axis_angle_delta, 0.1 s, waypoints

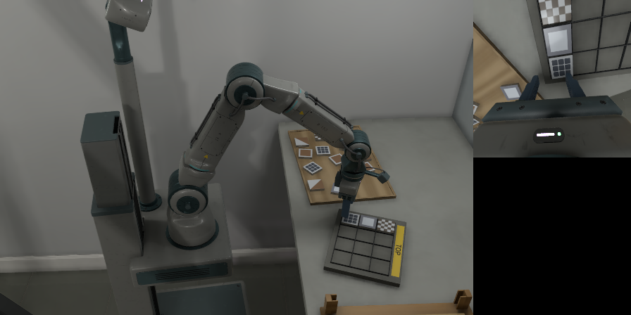R 527 -64 52, 0 0 -100, -49 -87 0, 54. Base. Camera 82 -1134 1096, 9 79 -61, 99 -13 -3

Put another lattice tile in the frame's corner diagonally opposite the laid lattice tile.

position: -1.8 10.2 0.3; rotation: -0.01 0.00 -1.00 13.1
base: 0.0 0.0 0.0
